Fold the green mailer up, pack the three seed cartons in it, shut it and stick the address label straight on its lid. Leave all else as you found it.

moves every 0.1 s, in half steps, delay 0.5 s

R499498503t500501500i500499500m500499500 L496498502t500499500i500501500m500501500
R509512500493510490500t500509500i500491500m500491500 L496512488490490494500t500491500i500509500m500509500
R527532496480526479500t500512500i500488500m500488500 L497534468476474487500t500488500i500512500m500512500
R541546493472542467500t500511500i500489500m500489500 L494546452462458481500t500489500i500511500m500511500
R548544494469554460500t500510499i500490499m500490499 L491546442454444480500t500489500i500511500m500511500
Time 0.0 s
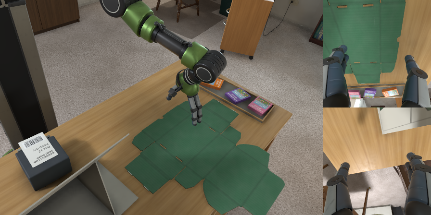C543 R375661295500600500563500422126t500425646i512574647m488574647e356577358 L529661421500600500437500578126t500575645i512426647m488426647e472577452

R549526500472562458500t500511500i500489500m500489500 L485528443454438483500t500489500i500511500m500511500
R546506508477566458500t500511500i500489500m500489500 L477508445454432487500t500489500i500511500m500511500
R543478523484570459500t500512500i500488500m500488500 L461478453457430495500t500489500i500511500m500511500
R539452539490572458500t500511500i500489500m500489500 L445450461458428501500t500489500i500511500m500511500
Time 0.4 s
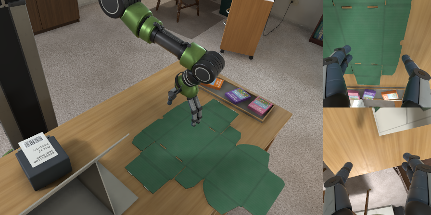C543 R377664294505600495558493419112t500435646i512564647m488564647e355578359 L529664418503600494432506573112t500566646i512436647m488436647e471578453

R536424558499572458500t500503500i500498500m500498500 L427422469459430507500t500497500i500502500m500502500
R532400578504570458500t500515498i500489499m500489499 L410400480462432512500t500486499i500511500m500511500
R530384592511566459500t500502500i500498500m500498500 L400382487464434518500t500499500i500501500m500501500
R529374599514564462500t500514498i500488499m500488499 L398372493466436521500t500487498i500511499m500511499
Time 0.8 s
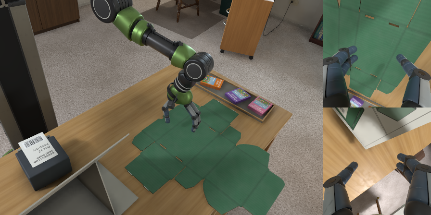C543 R386668294522594475521470407083t500449646i512550647m488550647e349588371 L527668408519594473413529539084t500551646i512450647m488450647e461588461

R530368597519562462500t500497500i500501500m500501500 L400366496469438527500t500502500i500500499m500500499
R528364593522560464500t500497500 L407362497470440530500
R523360587528556466500t500494501 L412358499472444534500i500497500m500497500
R519358582531550469500 L417356503475450535500
